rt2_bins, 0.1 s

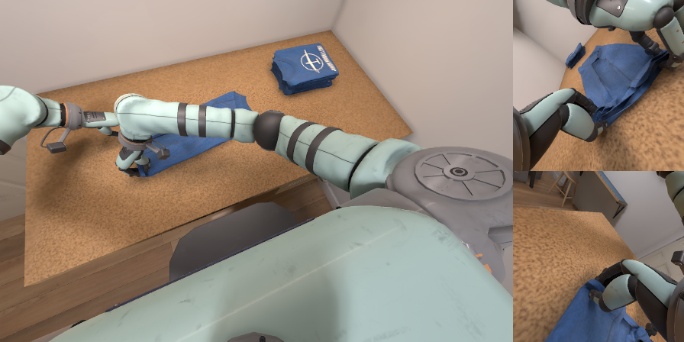R 410 185 812, 0 -5 -100, -14 99 -5, 0, tips 15 36 101, 19 49 104, 4 49 103. L 544 211 813, 1 -8 -100, -14 99 -8, 0, tips 13 -36 101, 16 -48 104, 3 -48 103. Base. Camera 135 -23 1304, 30 -19 -94, -38 -92 7

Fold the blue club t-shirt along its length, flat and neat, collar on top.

0 128 127 129 128 128 128 255 128 128 128 127 127 128 128 127 128 128 127 128 128 128 128 255 128 126 127 128 129 128 129 130 128 128 128 128
